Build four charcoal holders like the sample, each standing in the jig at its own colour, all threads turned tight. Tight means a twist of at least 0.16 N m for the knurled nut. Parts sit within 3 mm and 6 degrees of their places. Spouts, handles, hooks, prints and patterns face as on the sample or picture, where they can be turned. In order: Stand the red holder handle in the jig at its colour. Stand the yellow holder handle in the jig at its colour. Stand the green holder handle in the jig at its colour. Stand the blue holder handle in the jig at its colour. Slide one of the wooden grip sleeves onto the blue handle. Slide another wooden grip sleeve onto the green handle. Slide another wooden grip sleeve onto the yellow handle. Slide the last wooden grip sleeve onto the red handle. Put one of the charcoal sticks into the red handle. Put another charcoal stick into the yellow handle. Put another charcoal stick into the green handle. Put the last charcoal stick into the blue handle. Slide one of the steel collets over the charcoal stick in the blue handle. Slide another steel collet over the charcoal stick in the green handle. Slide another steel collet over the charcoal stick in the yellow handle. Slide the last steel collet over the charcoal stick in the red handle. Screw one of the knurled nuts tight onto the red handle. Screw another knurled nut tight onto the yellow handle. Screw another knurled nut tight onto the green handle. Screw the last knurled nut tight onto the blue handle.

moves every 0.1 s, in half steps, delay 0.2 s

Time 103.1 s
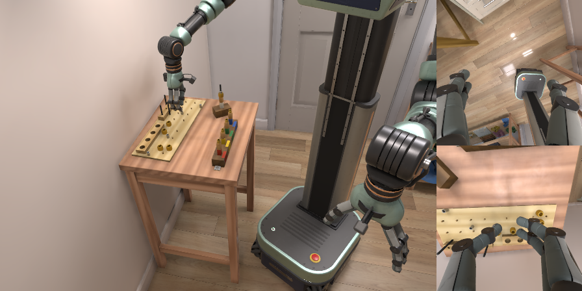C541 R446679519499600496472496404024t500479645i512520646m488520647e499589573 L563650341500600500427500568126t500575645i512426647m488426647e614609400

R433518574501524501500
R431524576500524503500
R446530562499520501500
R457534548501514501500
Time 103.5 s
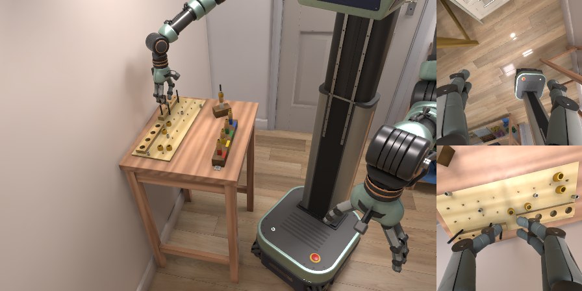C541 R430683536498600496454496411024t500479645i512520646m488520647e494587571 L563650341500600500427500568126t500575645i512426647m488426647e614609400

R476530529501508501500
R493522513501504501500
R501510504
R503502500
